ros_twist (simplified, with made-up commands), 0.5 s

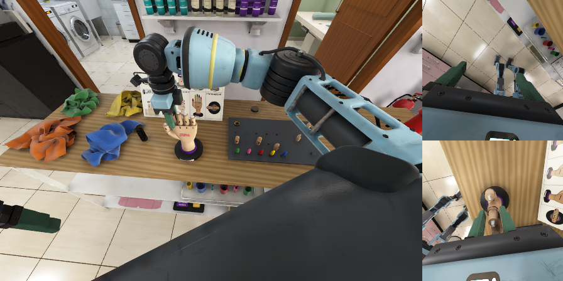R 564 -58 975, 0 0 -100, 89 -45 0, 32. L 327 263 1032, 0 0 -100, 0 -100 0, 110. Base. Head -24 51. Camera 181 -31 1312, 57 -26 -78, -41 -91 0

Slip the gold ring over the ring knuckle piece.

right_twist: {linear: {x: 0.000, y: -0.002, z: 0.071}, angular: {x: 0.00, y: 0.00, z: 0.00}}
right_gripper: {position: 0.030}
left_twist: {linear: {x: 0.000, y: 0.000, z: 0.000}, angular: {x: 0.00, y: 0.00, z: 0.00}}
left_gripper: {position: 0.110}
cmd_vel: {linear: {x: 0.000, y: 0.000}, angular: {z: 0.000}}
head: {pan: 0.00, tilt: 0.00}
